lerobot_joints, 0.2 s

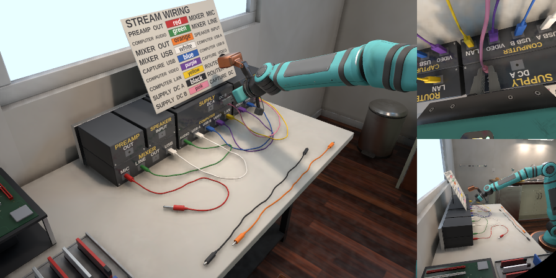R joints 18 13 103 45 20 -56, 893 -211 112, 78 0 -62, -2 100 -1, 10. Camera 201 656 677, 56 -62 -56, -74 -67 0
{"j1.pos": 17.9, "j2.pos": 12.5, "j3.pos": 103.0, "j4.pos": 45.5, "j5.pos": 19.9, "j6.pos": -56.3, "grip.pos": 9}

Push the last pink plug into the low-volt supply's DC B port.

{"j1.pos": 17.8, "j2.pos": 12.5, "j3.pos": 103.0, "j4.pos": 45.3, "j5.pos": 20.0, "j6.pos": -56.1, "grip.pos": 20}
